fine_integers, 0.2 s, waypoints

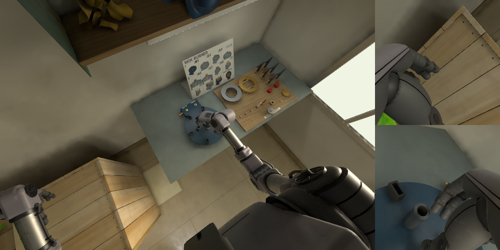R 433 -289 105, -2 1 -100, 87 50 -1, 40, tips 15 19 124, 23 74 125, 5 74 125, -11 40 66, -27 38 59. L 410 524 292, -54 21 -81, -84 -13 52, 96, tips 15 12 123, 26 -105 124, 5 -106 125, -16 -106 122, -40 -102 103. Base. Camera 208 -29 943, 31 -19 -93, -53 -85 0
43327,-28859,10474,-15644,-27015,-4,3992,1479,1923,12434,2293,7414,12526,500,7415,12504,-1130,3995,6583,-2712,3793,5903,41018,52393,29223,20503,-19050,-8327,9600,1503,1199,12309,2592,-10544,12443,500,-10621,12530,-1612,-10639,12166,-3973,-10203,10318,0,0,0

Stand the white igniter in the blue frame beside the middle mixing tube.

43196,-29850,10697,-15634,-26987,-51,3989,1483,1841,12375,2311,7461,12575,500,7491,12500,-1136,3970,6597,-2739,3787,5912,41029,52404,29234,20506,-19054,-8335,9600,1500,1196,12309,2592,-10540,12444,500,-10617,12531,-1612,-10639,12166,-3972,-10202,10319,-2,-19,2
